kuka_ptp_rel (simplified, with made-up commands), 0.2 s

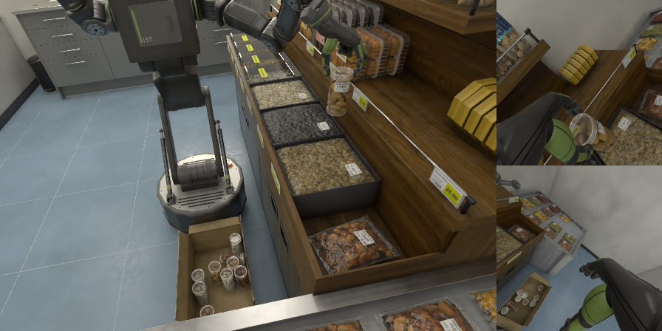R joints 145 15 -87 91 -72 98 -102, 361 15 1314, 0 0 -100, 100 0 0, 96, tips 15 -12 123, 21 106 124, 4 106 125, -13 107 122, -28 104 102. L joints 70 38 -23 67 5 -108 52, 583 513 1076, 1 5 -100, -36 -93 -6, 55, tips 15 -12 124, 24 -81 126, 6 -82 125, -10 -43 56, -22 -42 51. Torso joints 409. Camera 1291 162 1419, -75 8 -66, 17 98 -8

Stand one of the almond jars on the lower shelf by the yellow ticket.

L: PTP_REL {A1 3.36, A2 2.03, A3 0.29, A4 -6.98, A5 -1.87, A6 2.62, A7 -1.14}
L: GRIP(39.6)
